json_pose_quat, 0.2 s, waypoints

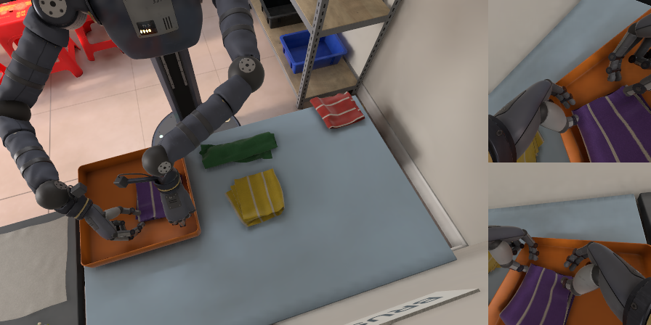R 587 -210 47, -17 72 -67, 97 -2 -26, 20, tips 15 29 124, 23 64 125, 6 64 125, -10 41 66, -21 39 60. L 596 -91 48, -26 0 -97, -97 1 26, 21, tips 15 -29 124, 23 -64 125, 6 -65 125, -10 -40 66, -21 -40 59. Base. Camera 900 44 847, -44 11 -89, 30 95 -3
{"right": {"position": [0.587, -0.210, 0.047], "rotation": [0.357, -0.687, -0.603, -0.192], "gripper": 0.020, "thumb": [0.015, 0.029, 0.124], "index": [0.023, 0.064, 0.125], "middle": [0.006, 0.064, 0.125], "ring": [-0.010, 0.041, 0.066], "little": [-0.021, 0.039, 0.060]}, "left": {"position": [0.596, -0.091, 0.048], "rotation": [0.092, 0.696, -0.706, -0.093], "gripper": 0.021, "thumb": [0.015, -0.029, 0.124], "index": [0.023, -0.064, 0.125], "middle": [0.006, -0.065, 0.125], "ring": [-0.010, -0.040, 0.066], "little": [-0.021, -0.040, 0.059]}, "base": [0.000, 0.000, 0.000]}

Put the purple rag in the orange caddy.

{"right": {"position": [0.592, -0.211, 0.063], "rotation": [0.329, -0.684, -0.619, -0.201], "index": [0.024, 0.065, 0.125], "middle": [0.006, 0.065, 0.125], "little": [-0.021, 0.039, 0.059]}, "left": {"position": [0.599, -0.091, 0.064], "rotation": [0.079, 0.701, -0.707, -0.058], "thumb": [0.015, -0.028, 0.124], "ring": [-0.010, -0.041, 0.066]}}
